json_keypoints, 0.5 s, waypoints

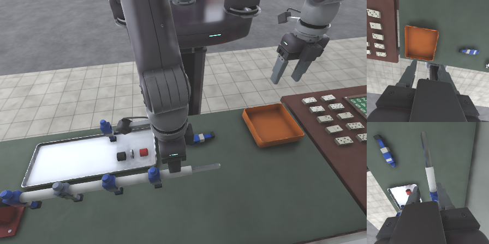R 521 -125 984, 0 -1 -100, 100 1 0, 44. L 351 235 1054, 1 0 -100, 0 -100 0, 56. Base. Camera 733 -126 1390, -62 9 -78, 16 99 -2
{"right": {"points": [520.9, -123.8, 1104.0, 488.9, -125.1, 984.0, 552.9, -124.6, 984.0]}, "left": {"points": [350.2, 234.6, 1173.9, 351.0, 196.8, 1053.8, 351.1, 272.8, 1054.0]}, "base": [0.0, 0.0, 0.000]}

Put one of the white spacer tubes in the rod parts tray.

{"right": {"points": [530.2, -122.6, 1096.0, 499.3, -123.1, 975.7, 563.2, -122.8, 976.3]}, "left": {"points": [350.1, 234.5, 1174.0, 350.9, 196.6, 1053.9, 351.0, 272.6, 1054.0]}, "base": [0.0, 0.2, 0.001]}
